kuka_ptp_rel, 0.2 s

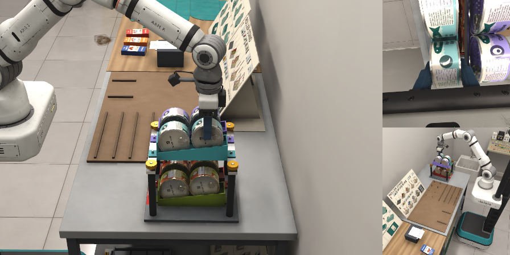R joints 19 41 76 0 63 -19, 662 -210 253, 0 0 -100, 1 100 0, 43. Torso joints 610. Base. Camera 616 -1439 1044, 0 84 -54, 100 0 1

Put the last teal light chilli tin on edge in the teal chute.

PTP_REL {A1 0.00, A2 0.03, A3 -0.07, A4 0.00, A5 0.08, A6 -0.01}
GRIP(53.0)
